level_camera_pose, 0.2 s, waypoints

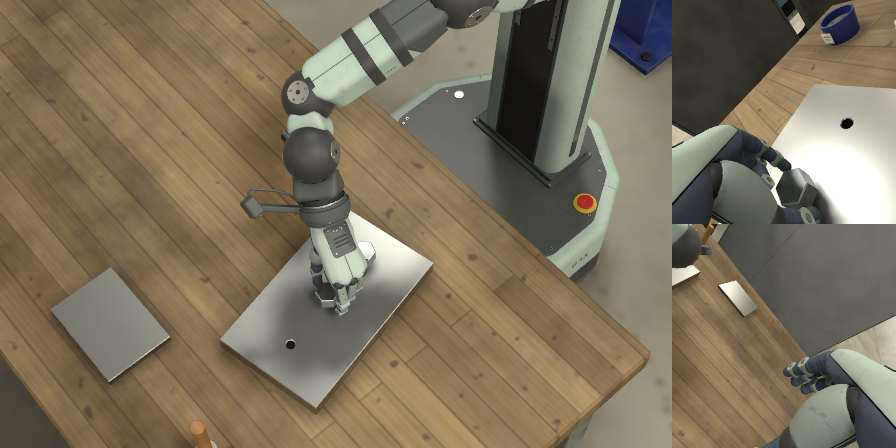R -137 1050 1080, 0 100 0, -76 0 -65, 81, tips 13 -10 103, 18 89 104, 3 90 105, -11 90 102. L -50 1309 673, -15 98 -10, -54 0 84, 24, tips 13 -14 104, 13 -65 105, 5 -36 62, -8 -34 55. Camera 1353, -3 86 51, 100 3 0
R466763520500600500424500435081t500500500i500500500m500500500r500500500 L488827418485598490446500584024t500500500i500500500m500500500r500500500

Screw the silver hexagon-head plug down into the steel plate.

R466762520500600500424500435081 L487827418489598485419500559025r500500499
